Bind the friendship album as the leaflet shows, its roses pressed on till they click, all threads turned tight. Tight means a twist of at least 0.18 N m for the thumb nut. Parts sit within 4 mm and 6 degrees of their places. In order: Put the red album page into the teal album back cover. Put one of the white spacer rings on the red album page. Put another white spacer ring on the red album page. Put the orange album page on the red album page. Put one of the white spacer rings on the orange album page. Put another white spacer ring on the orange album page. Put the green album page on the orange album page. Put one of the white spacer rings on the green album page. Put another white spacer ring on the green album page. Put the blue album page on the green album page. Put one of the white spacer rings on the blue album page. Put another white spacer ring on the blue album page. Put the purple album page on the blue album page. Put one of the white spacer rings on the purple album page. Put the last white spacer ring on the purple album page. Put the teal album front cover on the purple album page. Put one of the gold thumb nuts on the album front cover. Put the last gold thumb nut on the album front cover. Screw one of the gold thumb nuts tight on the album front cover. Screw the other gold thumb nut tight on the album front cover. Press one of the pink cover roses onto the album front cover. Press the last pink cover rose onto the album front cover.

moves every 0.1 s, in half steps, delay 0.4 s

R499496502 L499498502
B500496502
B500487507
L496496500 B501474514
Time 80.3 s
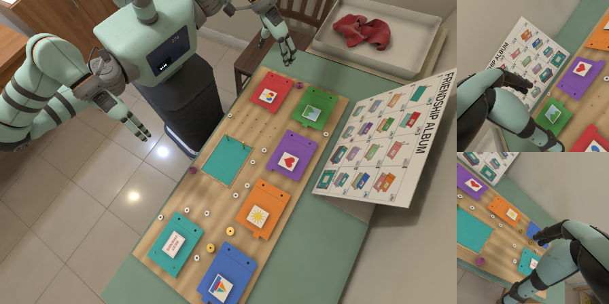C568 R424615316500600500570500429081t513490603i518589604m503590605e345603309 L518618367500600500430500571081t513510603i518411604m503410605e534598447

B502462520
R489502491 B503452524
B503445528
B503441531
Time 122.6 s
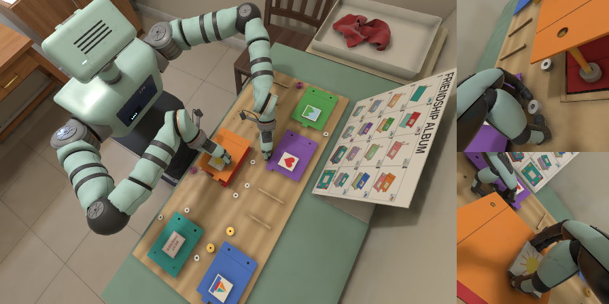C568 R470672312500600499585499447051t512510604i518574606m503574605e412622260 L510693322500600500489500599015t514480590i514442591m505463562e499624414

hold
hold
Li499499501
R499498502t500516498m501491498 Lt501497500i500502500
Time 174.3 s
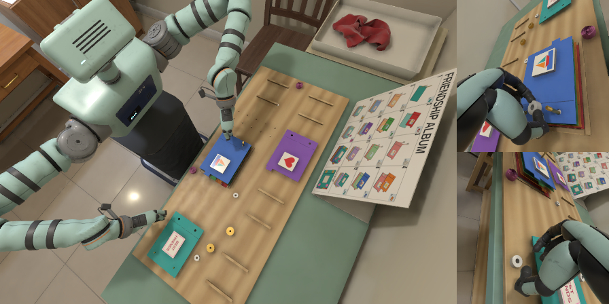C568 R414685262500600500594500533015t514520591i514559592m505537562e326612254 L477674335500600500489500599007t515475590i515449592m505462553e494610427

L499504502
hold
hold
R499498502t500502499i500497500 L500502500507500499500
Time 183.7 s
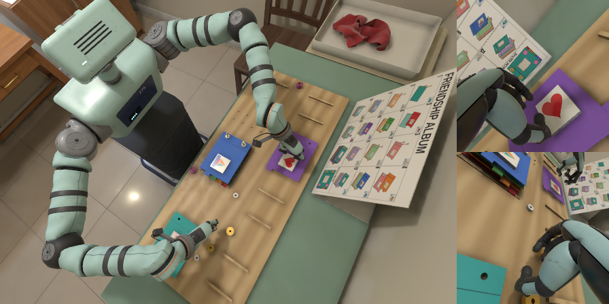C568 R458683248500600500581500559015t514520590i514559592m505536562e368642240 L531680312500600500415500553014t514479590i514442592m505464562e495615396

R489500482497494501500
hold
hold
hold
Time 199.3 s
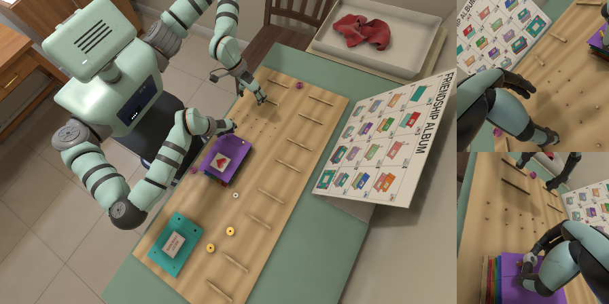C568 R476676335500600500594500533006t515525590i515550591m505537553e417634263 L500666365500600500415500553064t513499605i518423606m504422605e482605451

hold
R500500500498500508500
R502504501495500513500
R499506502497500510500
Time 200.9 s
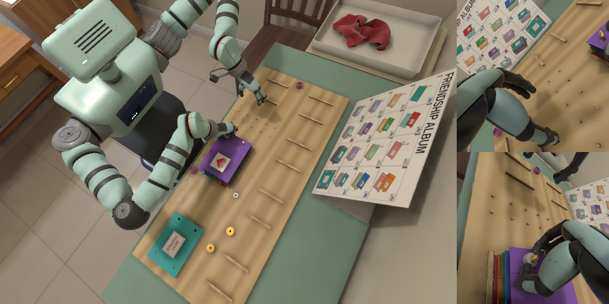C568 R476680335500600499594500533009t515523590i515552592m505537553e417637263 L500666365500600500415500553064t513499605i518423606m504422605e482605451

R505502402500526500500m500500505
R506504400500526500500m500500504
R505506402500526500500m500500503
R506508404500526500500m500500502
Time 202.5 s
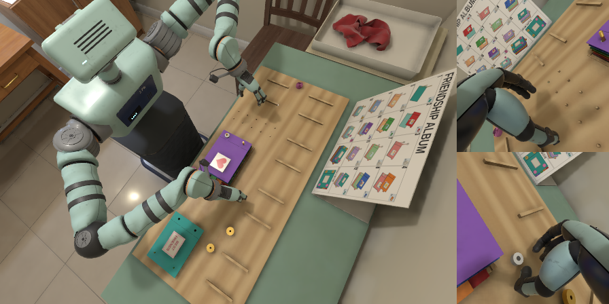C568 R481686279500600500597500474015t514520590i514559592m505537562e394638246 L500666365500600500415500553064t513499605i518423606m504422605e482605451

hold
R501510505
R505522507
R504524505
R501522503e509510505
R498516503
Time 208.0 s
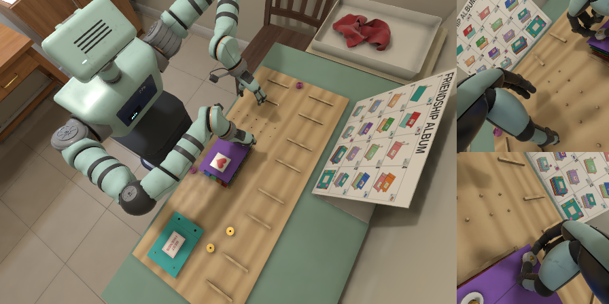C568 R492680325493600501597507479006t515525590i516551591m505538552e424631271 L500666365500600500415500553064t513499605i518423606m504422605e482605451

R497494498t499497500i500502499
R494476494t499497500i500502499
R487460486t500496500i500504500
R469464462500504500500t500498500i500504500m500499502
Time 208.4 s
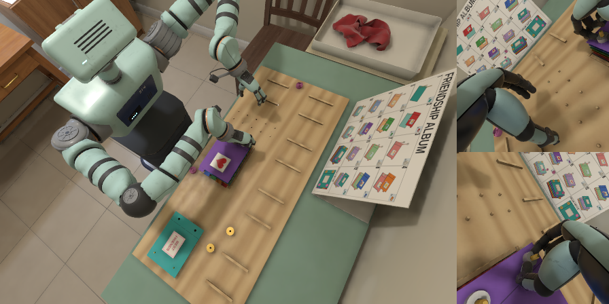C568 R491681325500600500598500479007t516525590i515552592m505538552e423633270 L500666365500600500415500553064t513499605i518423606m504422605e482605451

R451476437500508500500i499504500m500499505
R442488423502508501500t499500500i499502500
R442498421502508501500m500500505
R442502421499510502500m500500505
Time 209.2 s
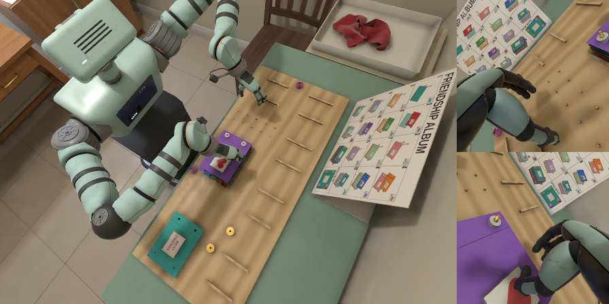C568 R479674308501600501596499473014t514520590i514558591m505537557e408628256 L500666365500600500415500553064t513499605i518423606m504422605e482605451

R441504422499510502500
R441504422499510502500
R442502421500510500500
R442502421500510500500e409484494
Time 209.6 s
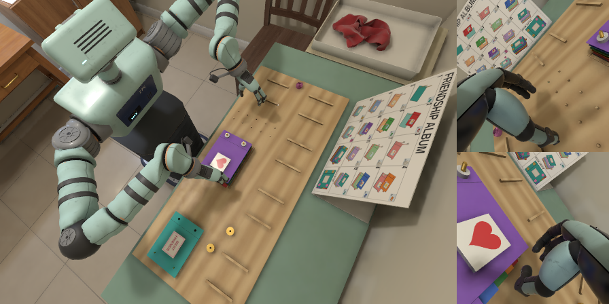C568 R464676288501600500594500466014t514520590i514558591m505537562e385628244 L500666365500600500415500553064t513499605i518423606m504422605e482605451

R441502422499508502500
R441502422499508502500
R442504423499510502500
R447502428500510500500
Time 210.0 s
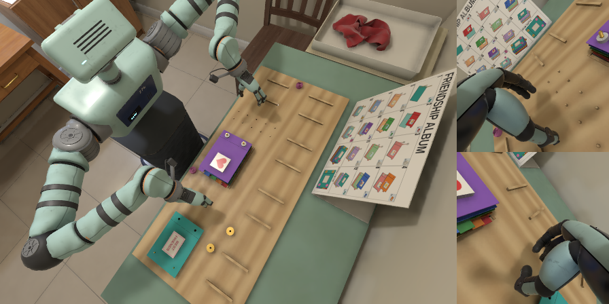C568 R453677273501600500591499459014t514520590i514558591m505537562e368627241 L500666365500600500415500553064t513499605i518423606m504422605e482605451

R453502437500510500500
R462500453499510502500
R474498469499508502500
R487498483500504500500
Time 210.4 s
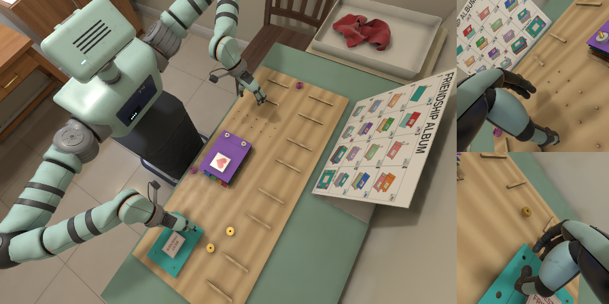C568 R440678255500600500588500453014t514520590i514558591m505537562e349622242 L500666365500600500415500553064t513499605i518423606m504422605e482605451

hold
hold
hold
hold
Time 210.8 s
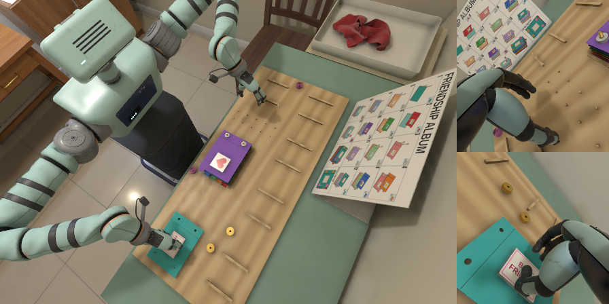C568 R431679244500600500585500447014t514520590i514558591m505537562e339619246 L500666365500600500415500553064t513499605i518423606m504422605e482605451

hold
R500498504
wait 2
R499496502
hold
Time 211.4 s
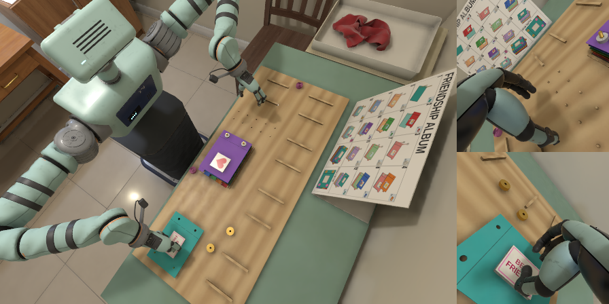C568 R431679243500600500585500447014t514520590i514558591m505537562e338619246 L500666365500600500415500553064t513499605i518423606m504422605e482605451

Ri500500501
Rt500498503i499504505m500500503
Rt500490511i500513512m499501517
Rt500479514i501524513m498519536
Rt501473510i502524508m498546539
Rt500479504i504518501m499546526
Rt499489500m500536509
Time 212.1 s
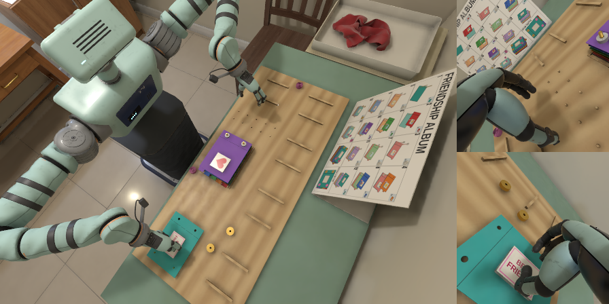C568 R431679244500600500585500447015t514520590i514559593m505537563e338619246 L500666365500600500415500553064t513499605i518423606m504422605e482605451

Rt498495499m500518500
hold
hold
R500510500t500503501i500498501m500498500
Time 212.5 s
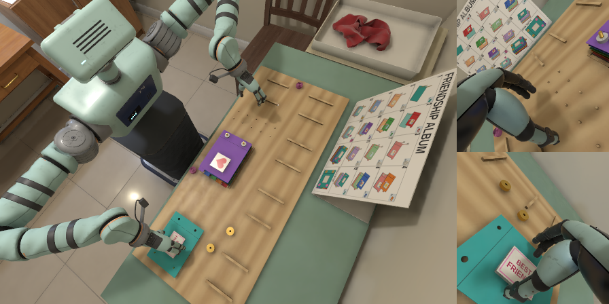C568 R431679244500600500585500447072t515494604i515586605m503572605e338619246 L500666365500600500415500553064t513499605i518423606m504422605e482605451

R500522500t500509501i500492500m500491500
R500526500t500511501i500489500m500488500
R498524499t500511500i500490500m500489500
R497516501t500504500i501500500m500499500
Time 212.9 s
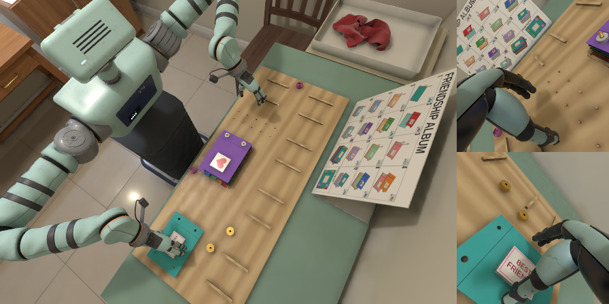C568 R431679244500600500585500447081t513490603i517587605m503589605e338619246 L500666365500600500415500553064t513499605i518423606m504422605e482605451

R499508502i500498500m500499500
R499502502t500503500i500499500m500499500
Rt500510500i500493500m500496500
Rt500517499i500490500m500494500
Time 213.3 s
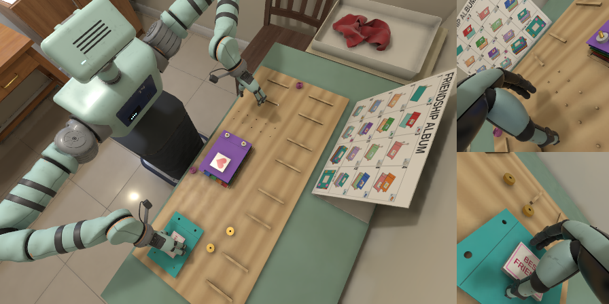C568 R431685243500600500585500447064t513500605i517576605m503578605e340621245 L500666365500600500415500553064t513499605i518423606m504422605e482605451

Rt500519499i500489500m500493500
Rt501518498i500490499m500491499
R499498502t501517497i500488498m500491499
R504484509t501517497i500487498
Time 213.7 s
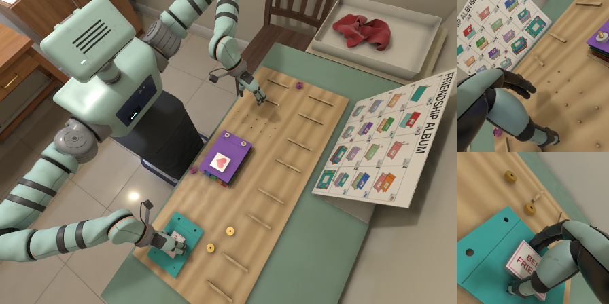C568 R431686243500600500585500447057t513506605i518573606m503577605e340622245 L500666365500600500415500553064t513499605i518423606m504422605e482605451

R512466523t501517497i500486498m500493499
R526460547
R537464569
R544472580e573512484
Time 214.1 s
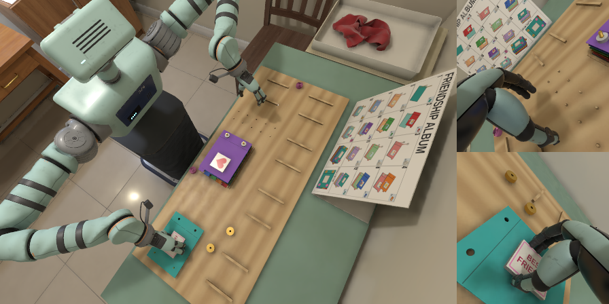C568 R431686244500600500585500447046t513512605i518569605m503570605e340622245 L500666365500600500415500553064t513499605i518423606m504422605e482605451

R546476581e586510487
R548476582e593512491
R545478583e598506498 Le501496494
R545478583
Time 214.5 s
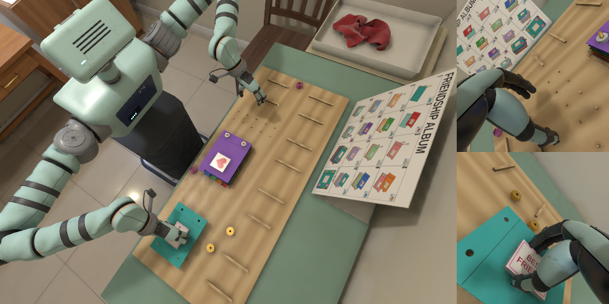C568 R438679255500600500585500447045t513511604i518569605m503569605e351623242 L500666365500600500415500553064t513499605i518423606m504422605e482605451

R545476583
R545482583
R548482582
R548486582
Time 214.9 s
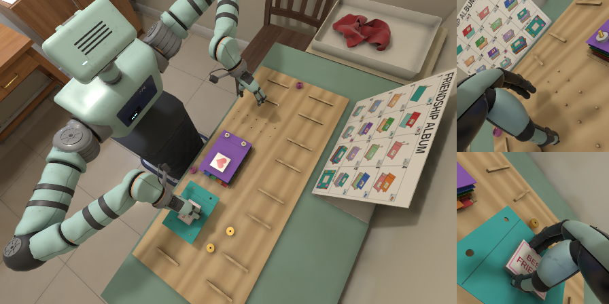C568 R448675271500600500585500447045t513511604i518569605m503569605e366624241 L500666365500600500415500553064t513499605i518423606m504422605e482605451

R545488583
R539488577
R535490568
R528492553
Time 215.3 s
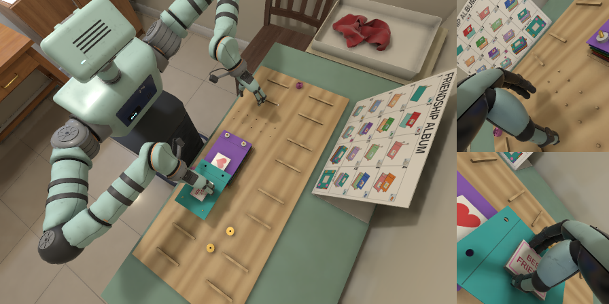C568 R459671289500600500585500447045t513511604i518569605m503569605e388622246 L500666365500600500415500553064t513499605i518423606m504422605e482604451

R517494535
R507494516
hold
hold
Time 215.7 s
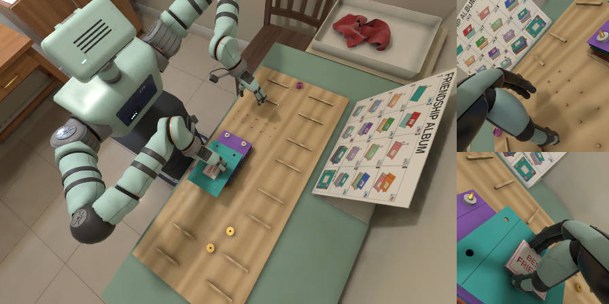C568 R468670306500600500585500447045t513511604i518569605m503569605e407619257 L500666365500600500415500553064t513499605i518423606m504422605e482604451

hold
hold
R497498501
R505500515
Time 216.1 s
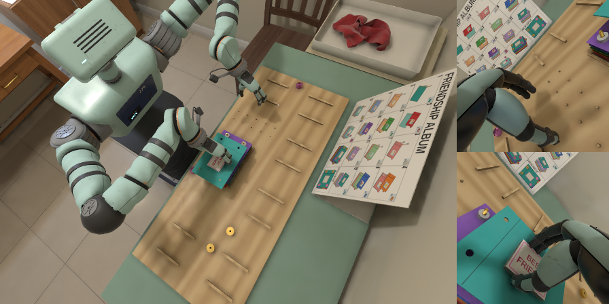C568 R471669311500600500585500447045t513511604i518569605m503569605e411618260 L500666365500600500415500553064t513499605i518423606m504422605e482604451

R520504541
R523506545499502502500
R511508525
R501506505
R498502496
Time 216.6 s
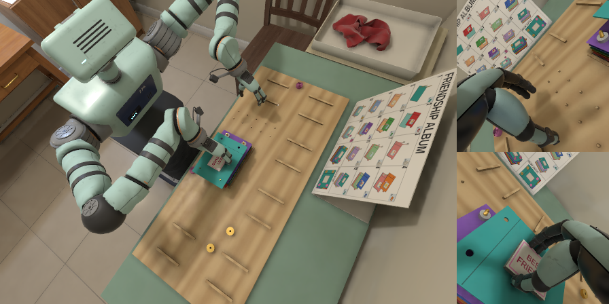C568 R472669312500600500585500447045t513511604i518569605m503569605e412618261 L500666365500600500415500553064t513499605i518423606m504422605e482604451

R497500498
R496500502
hold
R496498500
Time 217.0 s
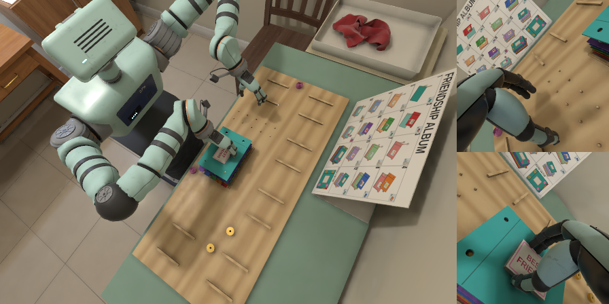C568 R476672318499600499584501446045t513511604i518569605m503569605e418618267 L500666365500600500415500553064t513499605i518423606m504422605e482604451

R495500497t502518497i499487499
R497504498
R498504499
hold
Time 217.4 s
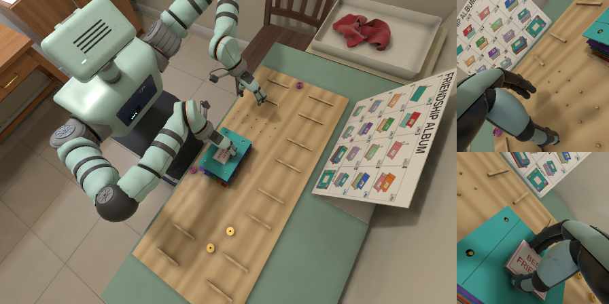C568 R475672318499600499584500446045t513511604i518569605m503569605e418619267 L500666365500600500415500553064t513499605i518423606m504422605e482604451

hold
hold
hold
hold
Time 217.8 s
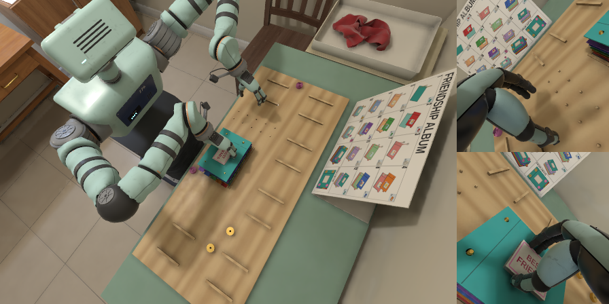C568 R475673318499600499584500446045t513511605i518569606m503569605e418620267 L500666365500600500415500553064t513499605i518423606m504422605e482604451

R497496498
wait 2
R498502499499498497500
R498504499500496496500
R497502501
hold
R496498500
Rt501514498i499490499m501496500
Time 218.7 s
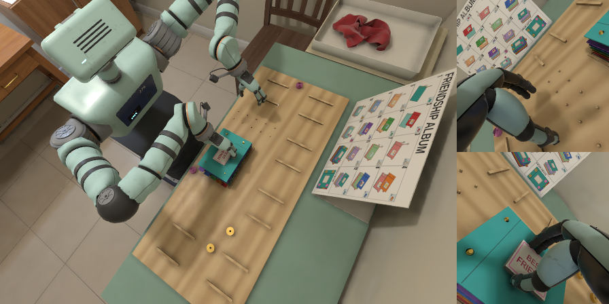C568 R475674318500600499585500447045t514511605i518569606m503569605e418620266 L500666365500600500415500553064t513499605i518423606m504422605e482604451

Rt500505500i500497500m500499500
Rt500499500i500501500m500501500
Rt500499500i500501500m500501500
R498494499t500498500i500502500m500502500
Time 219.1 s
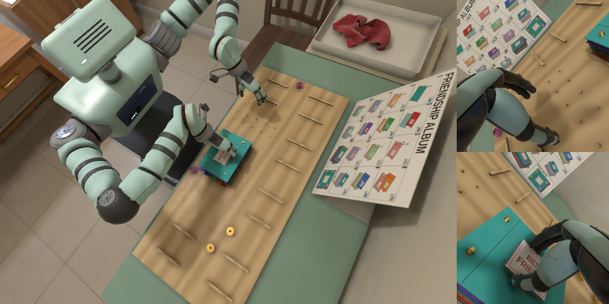C568 R475675318501600500585499448045t514511605i518569606m503569605e417621266 L500666365500600500415500553064t513499605i518423606m504422605e482604451

R498476496t500498500i500502500m500502500
R496460486t500495500i500504500m500504500
R496470454500496500500i500503500m500503500
R498488418500492500500t499503500i500498500m500497500
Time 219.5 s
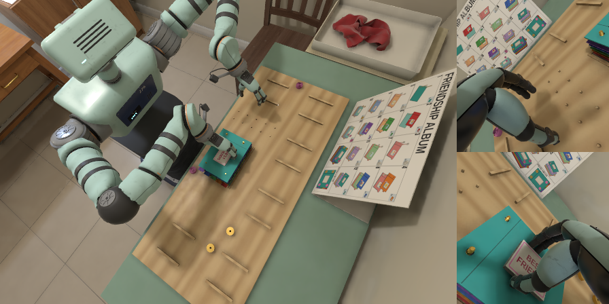C568 R475675318501600500585499448049t513509605i517570606m503571605e417621266 L500666365500600500415500553064t513499605i518423606m504422605e482604451

R500498403502490501500i500495500m500495500
R499502401500488500500i500491500
R498506402498488499500t500504500i500496500m500495500
R499512405500490500500t500504500i500496500m500495500
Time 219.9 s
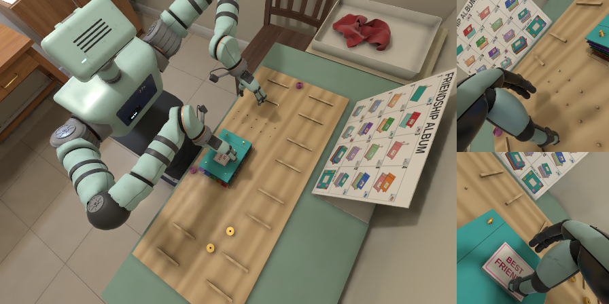C568 R475669311501600500586499450056t513505605i518574606m503574605e413619262 L500666365500600500415500553064t513499605i518423606m504422605e482604451

R501518406500490500500t500502500m500499500
R501522406500490500500t500507499i500494499m500498499
R499524405500490500500t500501500i500498500m500499500
R498524407498490499500t500507499i500496499m500496500
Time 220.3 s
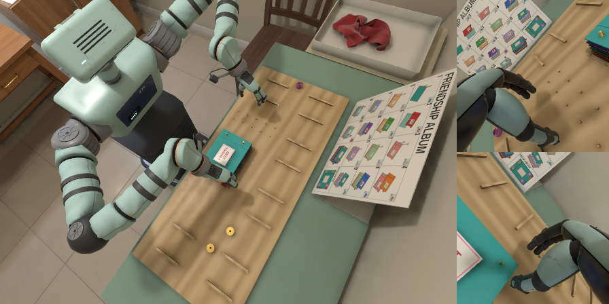C568 R475671288500600500591500458044t513511605i517567606m503568605e399626250 L500666365500600500415500553064t513499605i518423606m504422605e482604451

R498522414498490499500t500498500i500502500m500499500
R500520424500490500500
R499514442500490500500m500501500
R497508461498490499500
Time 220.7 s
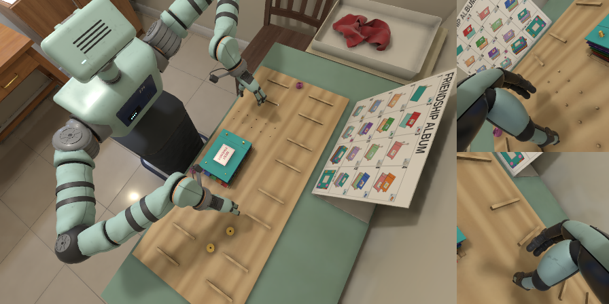C568 R476676267500600500594500465036t513515604i517563605m503565605e387632244 L500666365500600500415500553064t513499605i518423606m504422605e482604451

R498502483i500501500
hold
R499496502
hold
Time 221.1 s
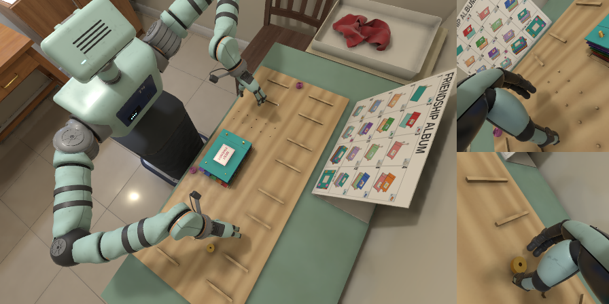C568 R476681252500600500596500473038t513514604i517564605m503564605e381636242 L500666365500600500415500553064t513499605i518423606m504422605e482604451

hold
hold
hold
R500496504
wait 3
R502508504
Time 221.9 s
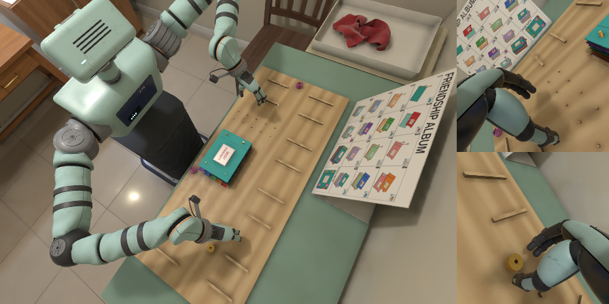C568 R476681250500600500596500474039t513514604i518565605m503565605e380636242 L500666365500600500415500553064t513499605i518423606m504422605e482604451

R506520506
R504524505
R502522504
R499516502
R498508499
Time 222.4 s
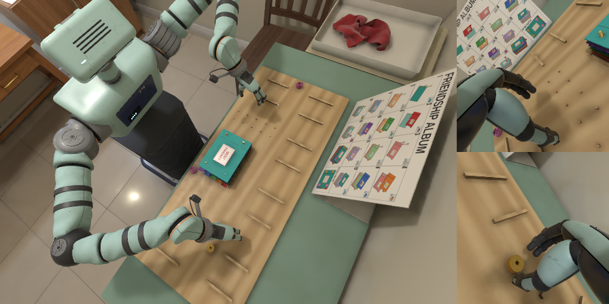C568 R477683251500600500597500474039t513514604i518565605m503565605e381638242 L500666365500600500415500553064t513499605i518423606m504422605e482604451

R497502501
hold
hold
Rt500503500i500498500m500498500
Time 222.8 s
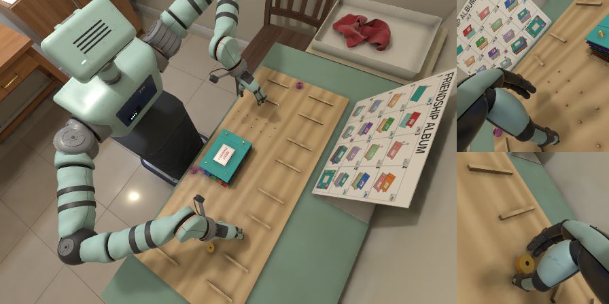C568 R477688251500600500597500474039t513514604i518565605m503565605e382640242 L500666365500600500415500553064t513499605i518423606m504422605e482604451

Rt500505500i500495500m500495500
hold
Rt500505500i500495500m500495500
Rt500504500i500496500m500496500
Rt500504500i500496500m500496500
